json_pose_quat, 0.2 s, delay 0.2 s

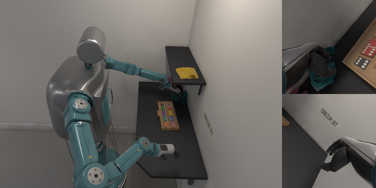R 514 -260 122, 33 6 -94, 93 16 34, 42, tips 15 18 124, 21 75 125, 4 75 125. L 645 354 25, 17 -4 -98, -96 24 -18, 38, tips 15 -21 124, 21 -73 125, 4 -73 125. Base. Camera 345 -793 961, 0 79 -61, 100 2 3
{"right": {"position": [0.514, -0.260, 0.122], "rotation": [0.110, 0.634, 0.754, 0.132], "gripper": 0.042, "thumb": [0.015, 0.018, 0.124], "index": [0.021, 0.075, 0.125], "middle": [0.004, 0.075, 0.125]}, "left": {"position": [0.645, 0.354, 0.025], "rotation": [0.054, -0.614, 0.784, -0.070], "gripper": 0.038, "thumb": [0.015, -0.021, 0.124], "index": [0.021, -0.073, 0.125], "middle": [0.004, -0.073, 0.125]}, "base": [0.000, 0.000, 0.000]}

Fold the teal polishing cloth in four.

{"right": {"index": [0.021, 0.076, 0.125]}, "left": {"position": [0.647, 0.355, 0.022], "gripper": 0.036, "thumb": [0.016, -0.023, 0.124], "index": [0.021, -0.072, 0.125]}}
